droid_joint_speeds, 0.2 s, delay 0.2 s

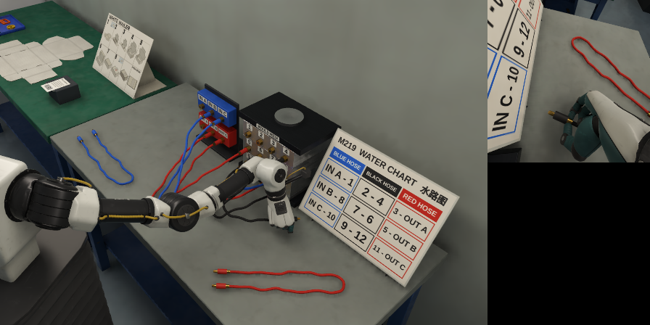R joints 49 35 41 8 -91 125, 501 -625 881, 47 7 -88, -74 -51 -44, 0, tips 18 36 106, 19 56 107, 7 45 63, -10 43 56, -22 42 51. Torso joints 363. Base. Camera -554 -851 2010, 73 26 -64, 34 -94 1

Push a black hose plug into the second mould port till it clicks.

[-0.08, 0.07, 0.70, 0.00, -0.58, 0.01, 1.00, 0.000, 0.000, 0.000, 0.000, 0.000, 0.000, 0.000, 0.000, 0.000, 0.000, 0.000, 0.000, 0.000, 0.000, 0.000, 0.000, 0.000, 0.000, 0.00]
